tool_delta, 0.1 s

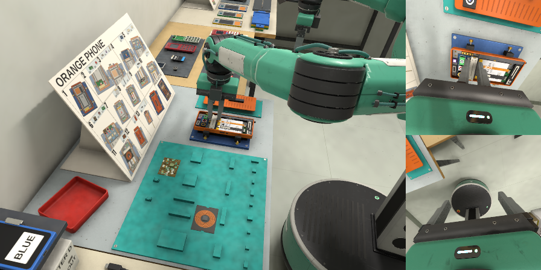R 353 447 1028, 0 100 0, 34 0 94, 110. L 66 555 761, -1 100 0, 98 1 -19, 17. Base. Camera 1406, 4 64 77, 100 -6 0

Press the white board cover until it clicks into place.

R500500500500500500500 L490500498500500500483 B500500500
